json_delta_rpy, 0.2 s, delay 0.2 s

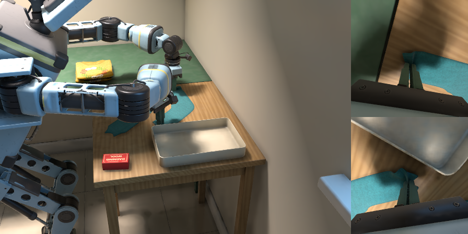R 525 -97 15, 1 -1 -100, -78 -63 0, 2. L 645 180 15, 1 1 -100, 10 -99 -1, 5. Base. Camera 294 -1253 756, 21 83 -52, 97 -25 0

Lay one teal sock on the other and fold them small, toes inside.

{"right": {"position": {"x": -9.9, "y": 1.4, "z": 25.6}, "grip": 0.01}, "left": {"position": {"x": -10.4, "y": 1.8, "z": 25.8}, "rotation": {"roll": 0.1, "pitch": -0.1, "yaw": -0.1}, "grip": 0.00}}
